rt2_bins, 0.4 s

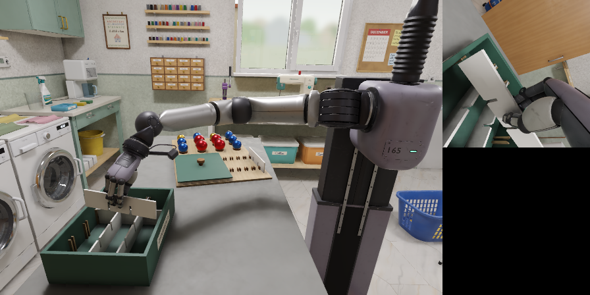R 309 -688 994, 10 -25 -96, 99 -6 12, 1, tips 12 33 105, 20 46 105, 5 47 105, -9 35 51. Base. Camera 772 -378 1315, -93 -14 -34, -15 99 2

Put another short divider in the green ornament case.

0 129 128 118 129 128 155 254 128 128 128 128 128 128 128 128 128 128 128 128 128 128 128
